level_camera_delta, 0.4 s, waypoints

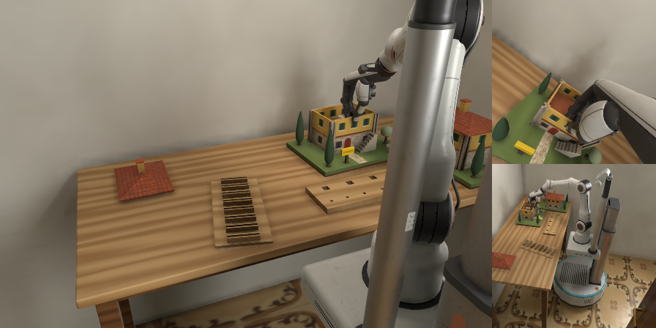R 337 479 1246, -5 100 7, -38 -8 92, 0, tips 21 55 176, 34 76 178, 9 77 177, -14 61 80, -31 58 74. Base. Camera 621, -1 46 89, 100 3 0

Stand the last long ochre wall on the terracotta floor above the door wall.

R500503501500500500501t500499500i500499500m500499500r499500499l501500501 B500500500
